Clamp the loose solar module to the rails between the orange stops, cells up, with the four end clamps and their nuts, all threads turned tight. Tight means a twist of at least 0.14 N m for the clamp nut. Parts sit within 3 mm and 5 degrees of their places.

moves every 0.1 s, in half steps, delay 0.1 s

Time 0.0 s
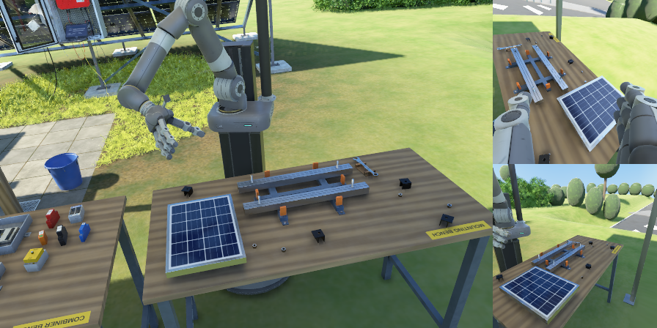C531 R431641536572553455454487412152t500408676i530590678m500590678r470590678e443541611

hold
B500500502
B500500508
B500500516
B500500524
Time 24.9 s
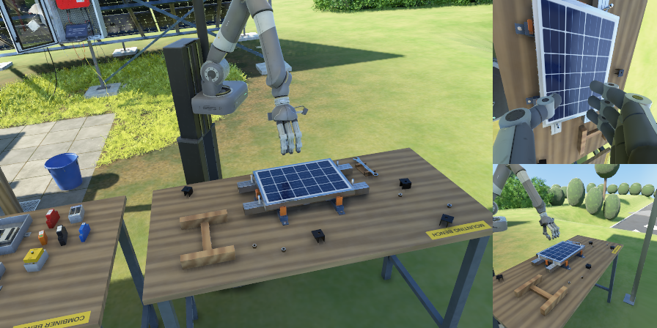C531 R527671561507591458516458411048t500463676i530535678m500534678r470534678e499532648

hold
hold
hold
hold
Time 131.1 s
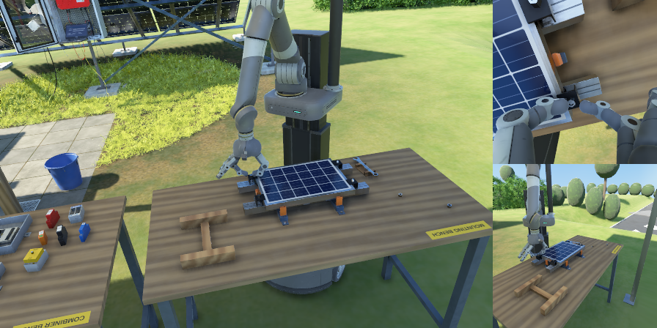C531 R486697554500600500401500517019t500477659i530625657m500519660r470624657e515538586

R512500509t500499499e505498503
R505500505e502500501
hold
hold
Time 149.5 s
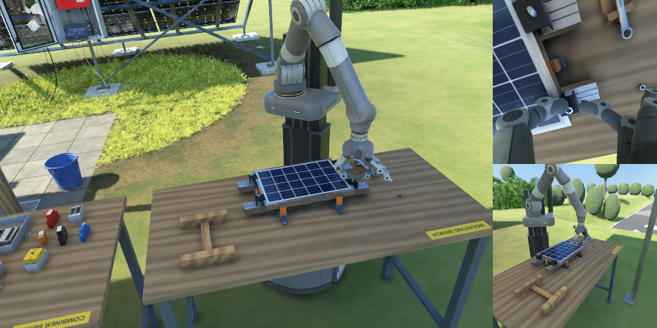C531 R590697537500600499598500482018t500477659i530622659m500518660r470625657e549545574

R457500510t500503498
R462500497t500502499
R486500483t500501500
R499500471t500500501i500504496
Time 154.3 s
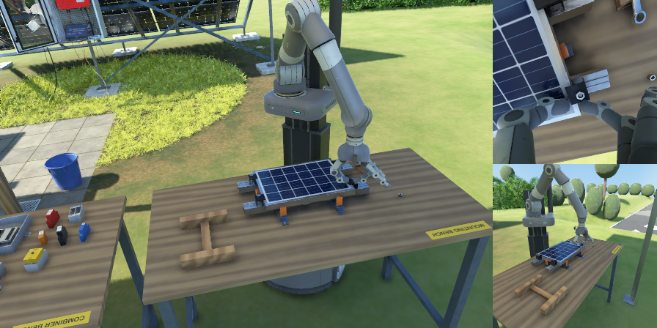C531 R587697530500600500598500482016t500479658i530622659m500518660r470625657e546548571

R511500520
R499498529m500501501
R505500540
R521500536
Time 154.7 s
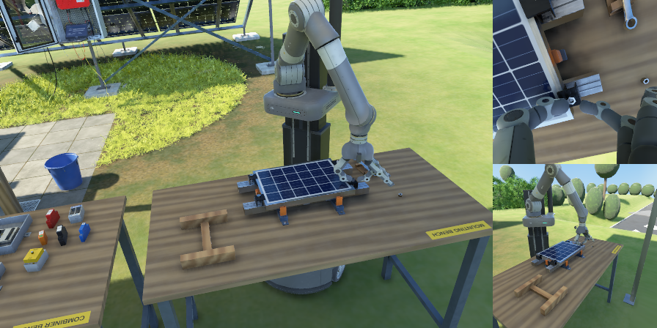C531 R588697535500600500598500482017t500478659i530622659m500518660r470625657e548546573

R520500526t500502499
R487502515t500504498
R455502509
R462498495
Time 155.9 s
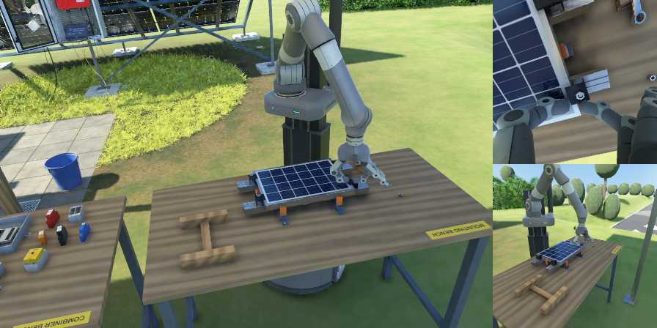C531 R585697530500600500598500482015t500479657i530622659m500518660r470625657e544547571

R511500520m500501500
R499498529
R500502537t500497500m500504500
R499500523t500498500
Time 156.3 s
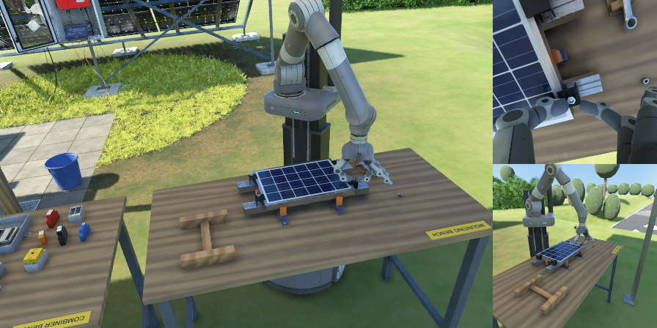C531 R588697535500600500598500482018t500477658i530622659m500519660r470625657e547546573

R490500500t500498500
R486500491t500499500
R491500496
hold
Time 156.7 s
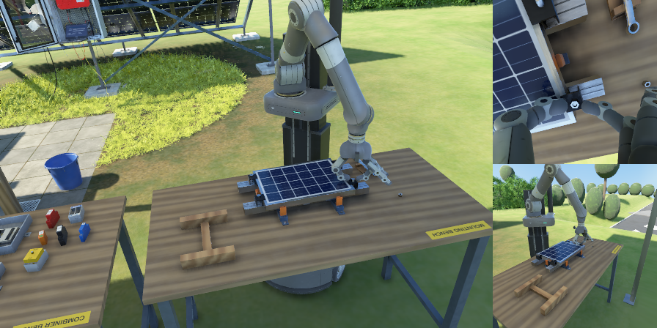C531 R586697534500600500598500482022t500476658i530622659m500521660r470625657e547546573

hold
R500502500500484500500t500505500i500503498m500496500
R500502500500466500500t500506500
R500502500500450500500m500495500
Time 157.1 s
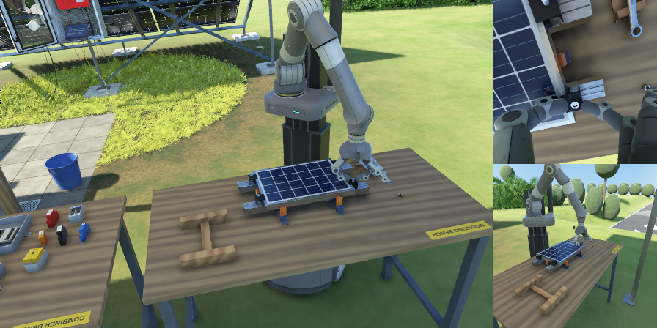C531 R587697534500600500600500491019t500477658i530623658m500520660r470625657e546546572

R500500500500440500500t500504500m500495500
R500500500500438500500t500503500m500495500
R500500500500442500500t500503500m500501500
R498500500500468500500t500501500
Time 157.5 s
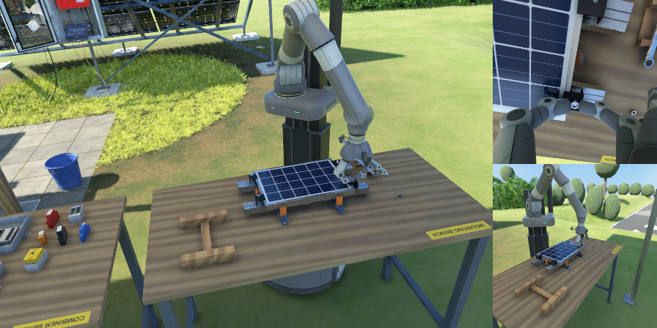C531 R587697534500600500594500535010t500482658i530625657m500515660r470625657e542548571

R500500500500498500500t500504497i500497503m500491495r500498502
R500500502500514500500t500509494i500493506m500480489r500494505
R500500500500524500500t500514490m500474484r500493506
R500498500500542500500i500492506m500477486r500492506
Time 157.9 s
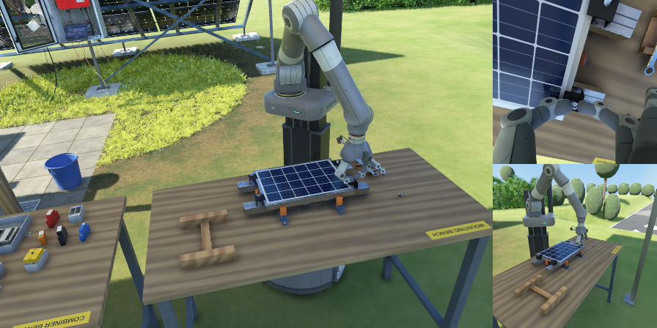C531 R587697535500600500593500536007t500484657i530621660m500514659r470621660e541548570

R498498500498560500500t500514492i500492506m500476486r500492506
R498498500498566500500i500492506r500492506
R498500500500568500500i500492505m500476485r500492505
R498500500500568500500t500514491i500492505r500492505
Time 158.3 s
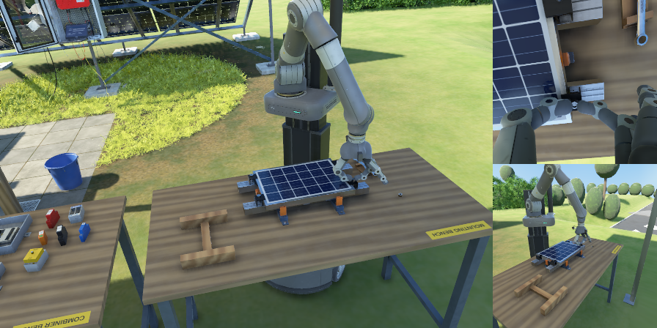C531 R587697534500600500599500486006t500484657i530611668m500513660r470611668e546546573

R498500500500568500500i500492505r500492505
R498500500500568500500i500492505r500492505
R498500500500568500500i500492505r500492505
R498502500500568500500
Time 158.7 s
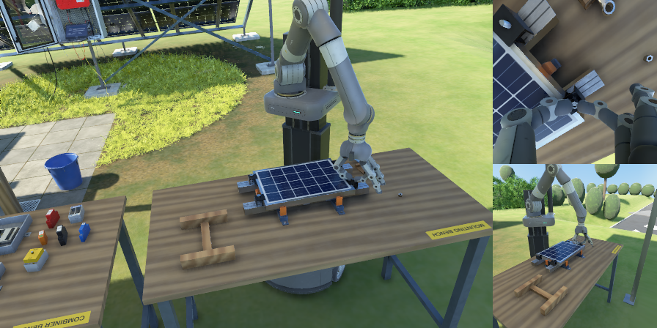C531 R587697534500600500583500444006t500484657i530603673m500514660r470603673e550545574

R498502500500564500500t500511493i500498501m500481488r500498501
R500502502500544500500t500504498i500502499m500493497r500502499
R500502502500524500500t500499500i500504498m500500499r500504498
R500502502500510500500t500498500i500503498m500502500r500503498
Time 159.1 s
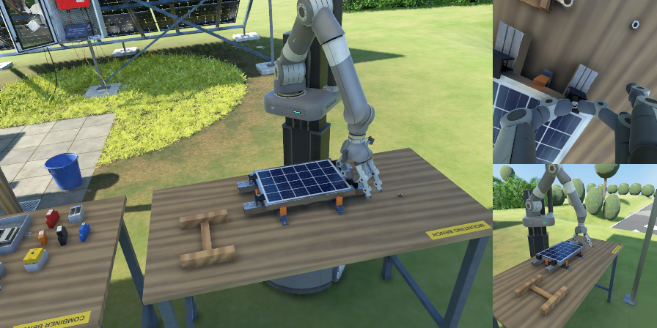C531 R587697534499600500555500416007t500484657i530600675m500514660r470600674e554544576

Rt500496500m500503500
R498502500t500495500m500504500
Rt500491501i500511493m500508500r500511493
Rt500494501i500516489m500508500r500516489
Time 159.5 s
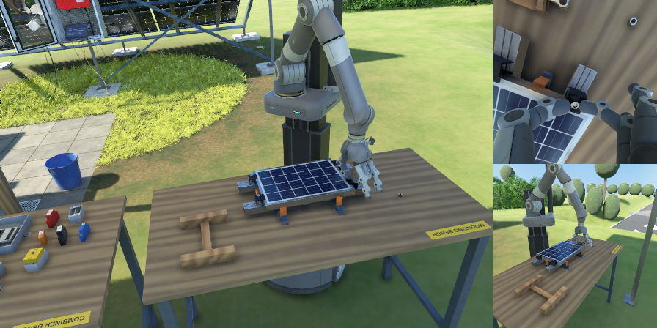C531 R586697534499600500552500415017t500479657i530603672m500519660r470604672e555544576

Ri500516489m500504500r500516489
R500498500t500499500i500513490r500513490
R500484500i500509493m500499500r500509493
R500470500500498498500i500506495
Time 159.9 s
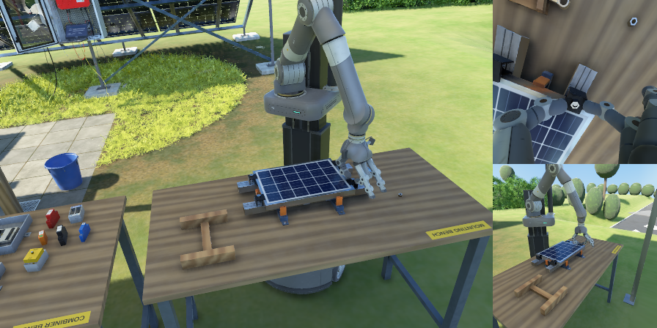C531 R587696534499600500553500415025t500475658i530621660m500523660r470621660e554544577

R506456501498486499500
R515452501496472499500r500501499
R529460499491456498500i500501499
R545476500485442495500
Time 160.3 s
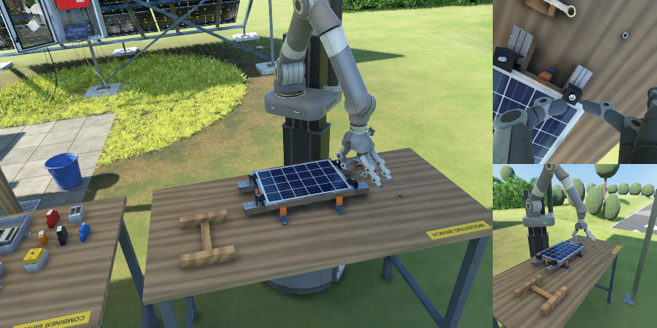C531 R590687534501600496569496427025t500475658i530624657m500523660r470624657e551538583

R563494498481430496500
R575512497481420498500
R585528495488416503500
R588538492496418507500
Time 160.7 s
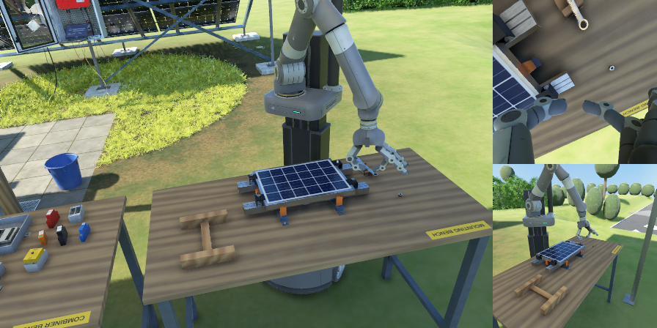C531 R606689533508599487597489479025t500475658i530624657m500523660r470624657e556541580

R590546489505420511500
R592550491509422514500
R582546491511432514500
R570538494511444510500
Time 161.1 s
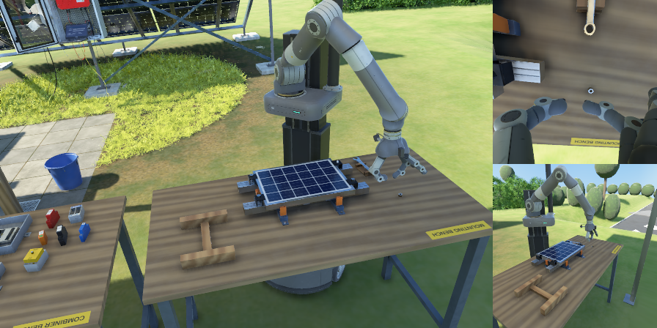C531 R623698531504600495595498531025t500475658i530624657m500523660r470624657e561553569

R552528496505460505500
R533518499500476502500
R516508500500488500500
hold
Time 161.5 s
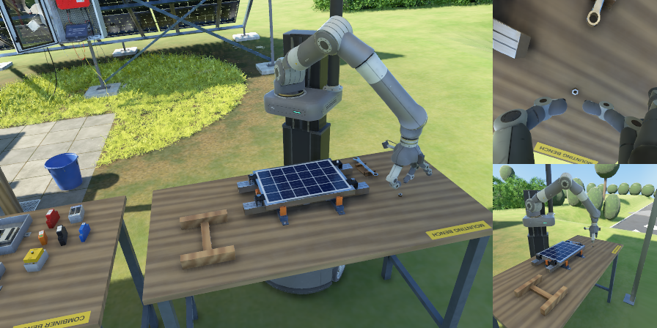C531 R634703531500600500584500555025t500475658i530624657m500523660r470624657e568566562

hold
hold
R498510500500502500500
R498524500
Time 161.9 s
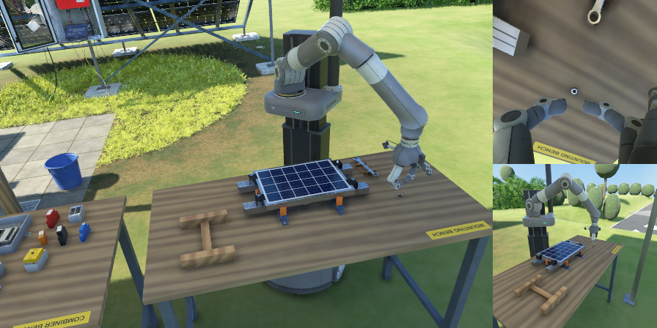C531 R634704531500600500583500555025t500475658i530624657m500523660r470624657e569566562

R498536499
R498538499
R500536500
R500530502
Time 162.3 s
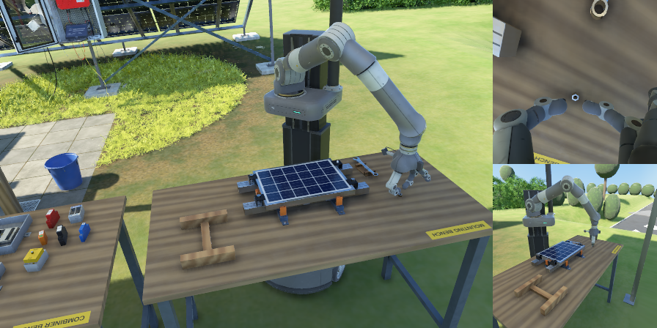C531 R633711530500600500584500555025t500475658i530624657m500523660r470624657e570571560

R500522502498502500500
R500516500t500504500m500496500
R500512500500500500500t500505500m500495500
R498512500m500495500
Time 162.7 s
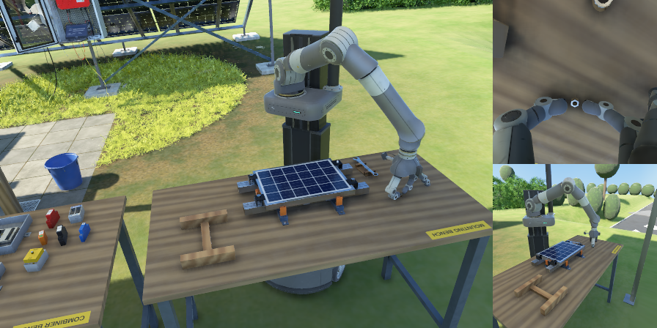C531 R633716531500600500584500554022t500476658i530624657m500521660r470624657e572574559

Rt500504500m500495500
R500502500t500503500m500495500
Rt500503500m500495500
Rt500503500m500495500
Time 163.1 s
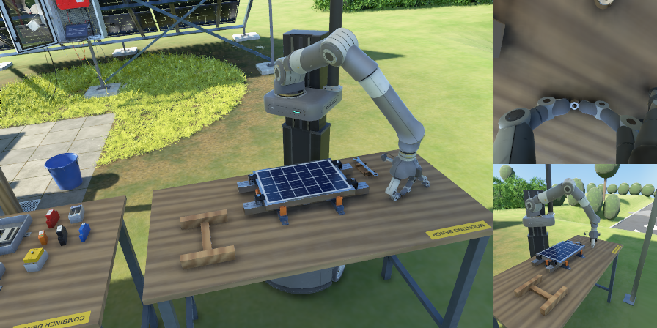C531 R633717530500600500584500554012t500481658i530624657m500516660r470624657e573575559

Rt500499500m500499500
Rt500501499i500498502m500497498r500498502
R498500500t500503497i500494505m500494496r500493506
R498488500i500493506m500493496
R499474502500496500500i500492506m500494497r500492506
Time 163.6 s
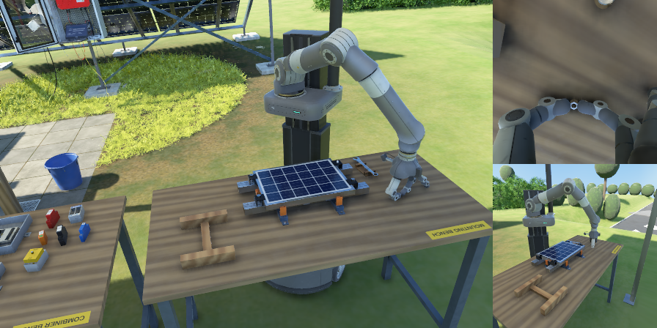C531 R633717530500600500584500554009t500481658i530623658m500514660r470623659e573575559

R494460508498484499500t500504498i500492506m500493497r500492506
R483452514493472496500i500492506r500492506
R465440525486456491500i500492505r500492505
R449432539479444489500t500505498i500492505r500492505
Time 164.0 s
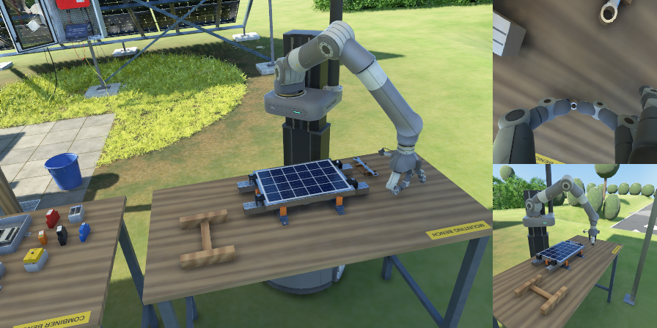C531 R632710532502600497577500564008t500481657i530613666m500513659r470613666e569568561

R436430550475436491500i500492505r500492505
R429434558474434496500i500492505r500492505e447404574
R424442563480432501500i500492505r500492505e446416574
R419448566486430509500i500491504r500494503e447428572
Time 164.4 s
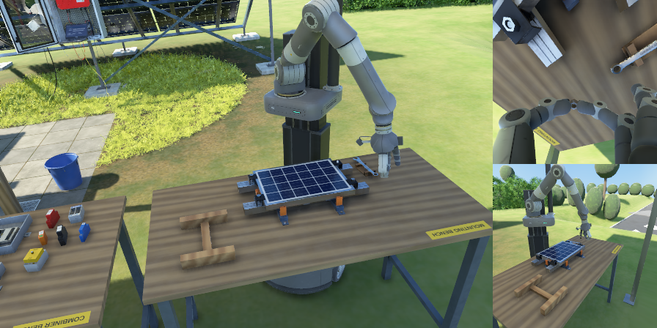C531 R619695542513598482540511591008t500482657i530604671m500513659r470604672e557546575

R425460557493436514500e442452551
R437474548500448516500e438476525
R444482540505454519500i500498501r500498501e441488512
R444488542509454521500
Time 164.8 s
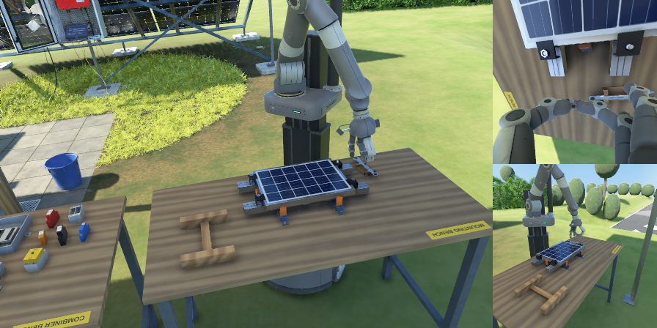C531 R601685556513598483488519597008t500482657i530595676m500513659r470598675e542533588

R438496550515450519500
R434506550517448519500
R437524546516454515500e453520474
R447536539512464509500e469526466
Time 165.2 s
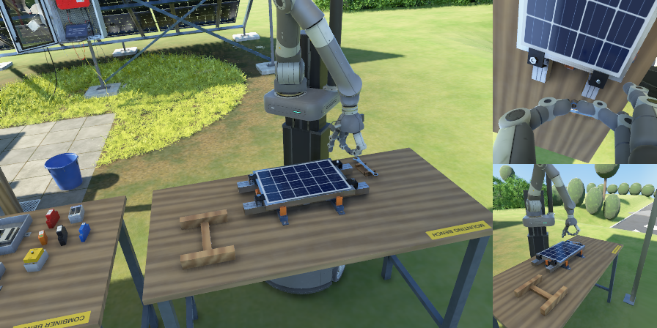C531 R589684565504600493454508588008t500482657i530594676m500513659r470596676e533533588

R466536529508476506500e489522470
R481528517503488503500e501514479
R492516508e504508489
R497504503500498500500e503502497
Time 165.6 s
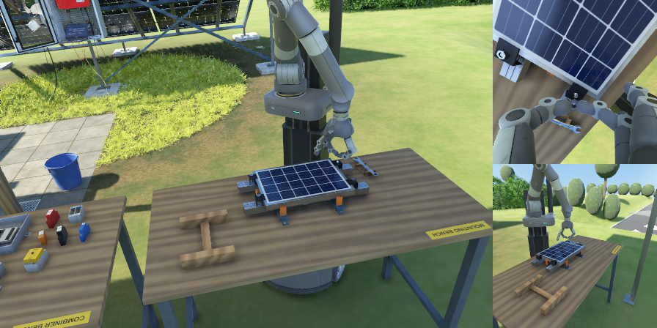C531 R580691572500600499437501577008t500482657i530594676m500513659r470596676e530538583

Re502500500
R500500500
R501502498500502500500
R499510496495502497500
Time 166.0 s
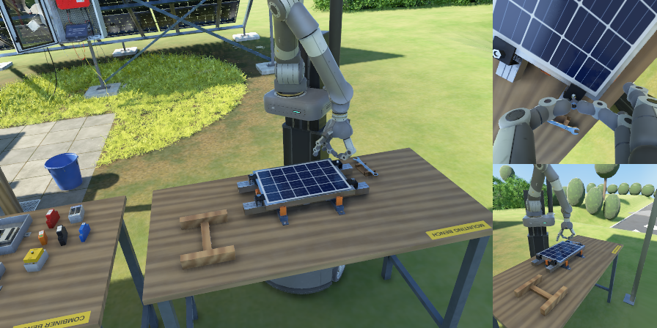C531 R580692572500600499436501577008t500482657i530594676m500513659r470596676e530538582

R498516499492500494500
R499514502494498493500
R499512502
R500510500
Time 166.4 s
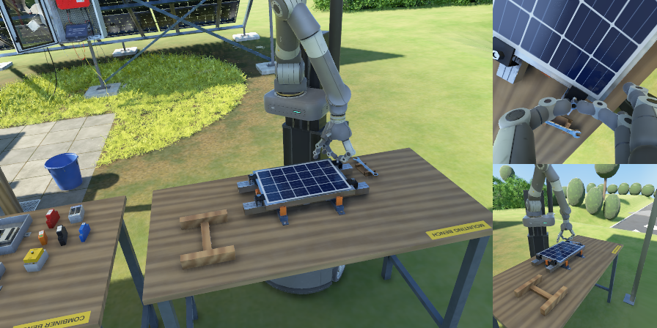C531 R580695572504600496436506577008t500482657i530594676m500513659r470596676e533538582

R502508500500504500500
R500504500500518500500
R498500500500534500500
R500500500500558500500
